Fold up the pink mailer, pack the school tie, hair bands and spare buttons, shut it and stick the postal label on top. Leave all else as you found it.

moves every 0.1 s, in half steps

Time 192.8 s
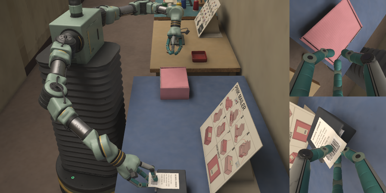C533 R495727452570571496429570503006t500479646i506501647m493503647e404656497 L533698676488582444483442420019t500517647i515492647m485491647e488653757

Rt500512495i484492489m513493490
hold
R497496503i485494491
Rt500507497i487496493m510498494
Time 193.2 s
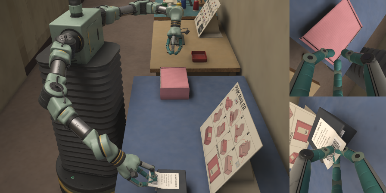C533 R495727452571571496429571503003t500482645i505499645m494500645e404656497 L533698676488582444483442420019t500517647i515492647m485491647e488653757

R497498503t500503499i492499497m506500498
R497498503
R497496503m507500497
Rt500505498i490497495m509498496
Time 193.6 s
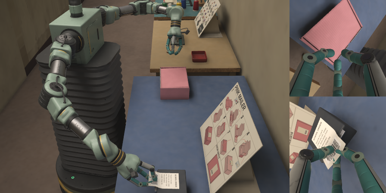C533 R495727452570571496429570503004t500482646i505500646m493501646e404656497 L533698676488582444483442420019t500517647i515492647m485491647e488653757

Rt500506498i489497494m510497495
R497496503t500507497i488496493m511497494
R497494503t500508497i487495492m512496493
Ri485495492m513496493
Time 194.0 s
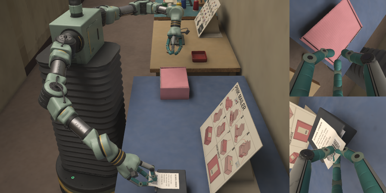C533 R495726452570571496429570503003t500483645i505499646m493500646e404656497 L533698676488582444483442420019t500517647i515492647m485491647e488653757

R497494503t500506497i487496493m511497494
Rt500503499i491498496m507499497
hold
R497494503
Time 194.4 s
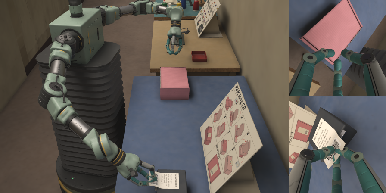C533 R495726452570571496429570503003t500483646i505499647m493501646e404656497 L533698676488582444483442420019t500517647i515492647m485491647e488653757

Rt500504499i490498495m509498496
Ri489497494
R497494503i490498495m508499496
hold
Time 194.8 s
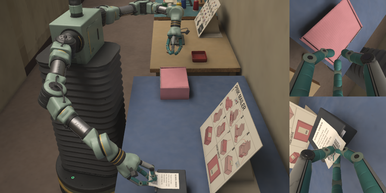C533 R495726452570571496429570503003t500484646i505499647m493501646e404655497 L533698676488582444483442420019t500517647i515492647m485491647e488653757

R497494503t500505498i489497494m510498495
R499494501i488497494
Rt500504498i490498495m508498496
hold
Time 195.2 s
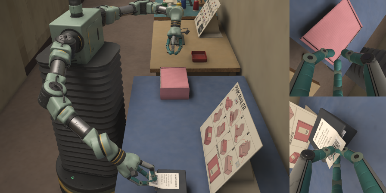C533 R495725452570571496429570503002t500484646i504499647m493501646e404655497 L533698676488582444483442420019t500517647i515492647m485491647e488653757

hold
R497496503
Rt500503499
hold
R499494501
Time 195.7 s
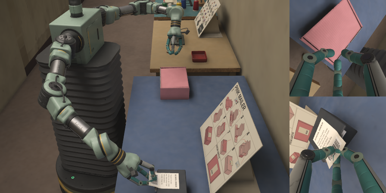C533 R495725452570571496429570503002t500484646i505499647m493501646e404655497 L533698676488582444483442420019t500517647i515492647m485491647e488653757

R501482501
R508468500e511486500
R514456500e514478500
R518450501t500503499i489497495m510498496
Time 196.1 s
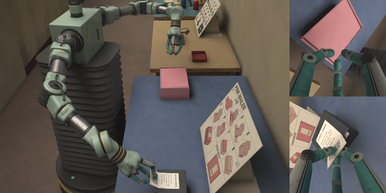C533 R496722452570571496429570503001t500485645i504499647m493500646e404653497 L533698676488582444483442420019t500517647i515492647m485491647e488653757

R521448501t500504498i488497494m511497495
R524448501t500505498i487496493m512497494
R521450501t500506498i486495492m514496493
R518452501t500506497i485494491m515495492
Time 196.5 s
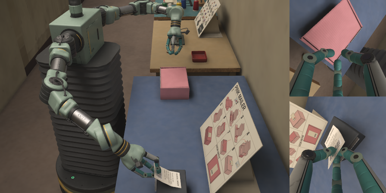C533 R500714452570571496429570503000t500486645i504499647m493500647e406650497 L533698676488582444483442420019t500517647i515492647m485491647e488653757

R516454501t500507497i483494490m516495491
R514450503t500508496i483493489m516494490
R509424506
R502400516
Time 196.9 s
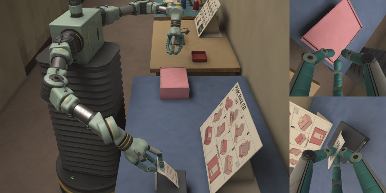C533 R503706452570571496429570503000t500487645i504499647m493500647e407647497 L533698676488582444483442420019t500517647i515492647m485491647e488653757

R503400548501500501500
R507424585
R515456619501500504500
R520478631
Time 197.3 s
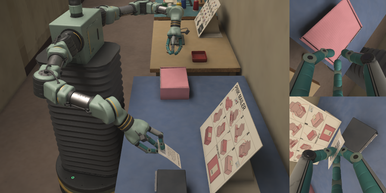C533 R504693463569572496428570504000t500487645i504499647m493500647e400642496 L533698676488582444483442420019t500517647i515492647m485491647e488653757

R523490637500500506500
R521496638
R520498637500500506500e516484501
R520496637501500504500e525478503
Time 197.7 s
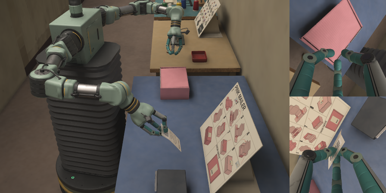C533 R508692485567574496426567504000t500487645i504499647m493500647e398641496 L533699676488582444483442420019t500518647i515492647m485491647e488653757

R520496637501498504500
R520496637501498504500
R520498637501498504500
R521496638500500506500
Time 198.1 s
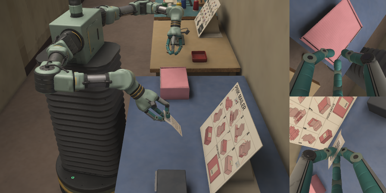C533 R512692508565576497425566503000t500487645i504499647m493500647e404638497 L533699676488582444483442420019t500517647i515492647m485491647e488653757

R520498637500500506500e582468516
R521496636501500504500e591466522
R521498636501498504500e596466527
R521496636501498504500e604470534
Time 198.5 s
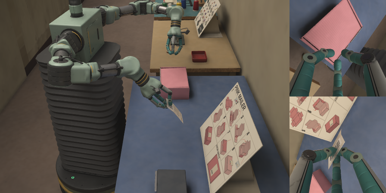C533 R516692531563577497423563504000t500487645i504499647m493500647e417632500 L533698676488582444483442420019t500517647i515492647m485491647e488653757

R520498637500498506500e608466541
R518498636500500506500
R520496637501500504500
R520496637501500504500
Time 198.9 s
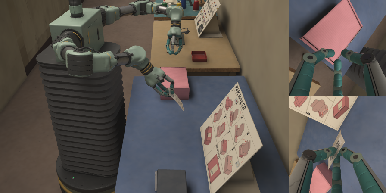C533 R520692553561579497421561503000t500487645i504499647m493500647e435627507 L533699676488582444483442420019t500517647i515492647m485491647e488653757

R521498636501500504500
R520498634500500506500e616474588
R520498634
R520496634500498506500
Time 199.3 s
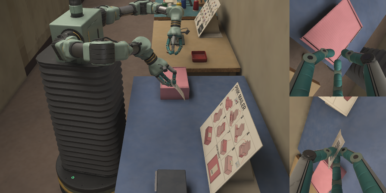C533 R523692576558581497419558503000t500487645i504499647m493500647e454623520 L533698676488582444483442420019t500517647i515492647m485491647e488653757

R520498634
R520498634501498504500e589490612
R520498634501500504500
R520496634501500504500
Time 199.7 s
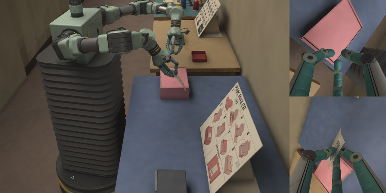C533 R527692599556583498417556503000t500487645i504499647m493500647e469620538 L533699676488582444483442420019t500517647i515492647m485491647e488653757

R520496634501500504500
R517498634501500504500
R518498633
R517498626500498503500
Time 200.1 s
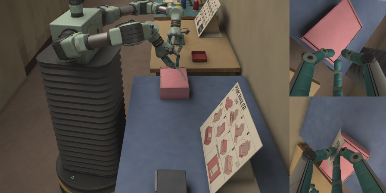C533 R531692622554584498416554504000t500487645i504499647m493500647e480621559 L533699676488582444483442420019t500518647i515492647m485491647e488653757

R512498590500498503500
hold
R500496511
hold
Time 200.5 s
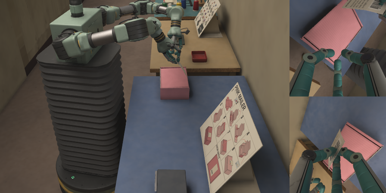C533 R533692633553585498415553503000t500487645i504499647m493500647e483621569 L533699676488582443483442420019t500517647i515492647m485491647e488653757

hold
hold
hold
hold
